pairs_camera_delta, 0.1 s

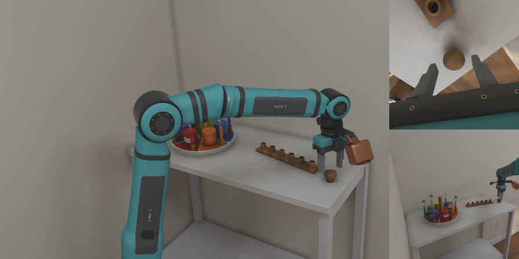R 448 123 1467, 11 90 42, 92 -25 31, 60. Base. Camera 1690, -11 -90 -42

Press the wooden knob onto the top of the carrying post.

position x=+2 y=+19 z=+10 | base forward=+0 left=+0 turn_left=+0.0
